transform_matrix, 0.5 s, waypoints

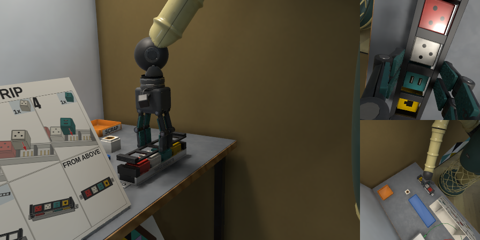R 672 78 854, 0 0 -100, 95 30 0, 57. Camera 5 579 1114, 73 -65 -24, -67 -74 -2
matrix: -0.299 0.954 0.000 0.672 0.954 0.299 -0.004 0.078 -0.004 -0.001 -1.000 0.854; gripper: 0.057

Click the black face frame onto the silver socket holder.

matrix: -0.306 0.952 -0.002 0.671 0.952 0.306 -0.001 0.078 0.000 -0.003 -1.000 0.850; gripper: 0.048
